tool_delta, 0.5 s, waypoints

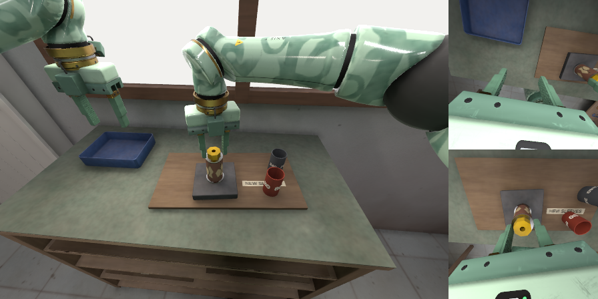R -26 275 312, 0 100 0, 97 0 23, 43. L -274 200 335, -1 100 -1, 99 1 -10, 66. Base. Head 6 41. Camera 414, 0 66 76, 100 0 0

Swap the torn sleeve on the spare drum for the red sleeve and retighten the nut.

R500499500500500546500 L500500500 B500500500
